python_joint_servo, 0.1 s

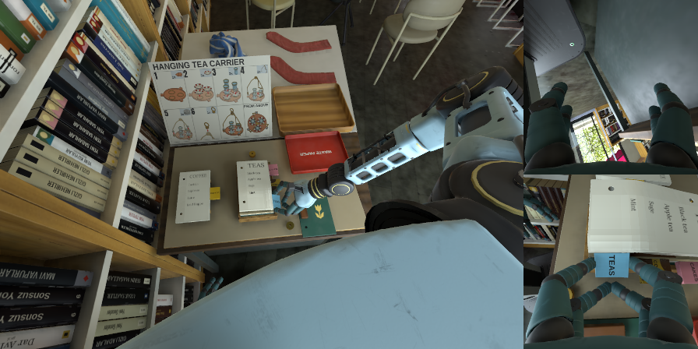R joints 70 64 -138 103 66 11 69, 340 -218 837, 32 60 -74, 92 -37 9, 38, tips 18 -26 130, 19 28 131, -19 6 125, -19 -5 125. L joints -21 -1 4 52 -103 49 -86, 184 85 649, 24 -71 -66, 88 -12 46, 112, tips 19 66 131, 19 -66 131, -19 -66 131, -19 66 131. Torso joints 846. Base. Head -27 60. Camera 111 -32 1529, 44 -23 -87, -46 -89 0
right.servo_j([1.219, 1.115, -2.408, 1.794, 1.146, 0.190, 1.200])
right.gripper.move(0.038)
right.move_thumb(0.018, -0.026, 0.130)
right.move_index(0.019, 0.028, 0.131)
right.move_middle(-0.019, 0.006, 0.125)
right.move_ring(-0.019, -0.005, 0.125)
left.servo_j([-0.372, -0.020, 0.065, 0.915, -1.799, 0.847, -1.494])
left.gripper.move(0.112)
left.move_thumb(0.019, 0.066, 0.131)
left.move_index(0.019, -0.066, 0.131)
left.move_middle(-0.019, -0.066, 0.131)
left.move_ring(-0.019, 0.066, 0.131)
torso.move(0.846)
base.move(0.000, 0.000, 0.000)
head.move(-0.475, 1.051)

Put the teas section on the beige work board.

right.servo_j([1.226, 1.123, -2.413, 1.797, 1.112, 0.189, 1.230])
right.gripper.move(0.023)
right.move_thumb(0.018, -0.002, 0.123)
right.move_index(0.019, -0.008, 0.116)
right.move_middle(-0.019, -0.005, 0.119)
right.move_ring(-0.019, 0.005, 0.119)
left.servo_j([-0.371, -0.020, 0.065, 0.913, -1.799, 0.847, -1.495])
head.move(-0.474, 1.049)
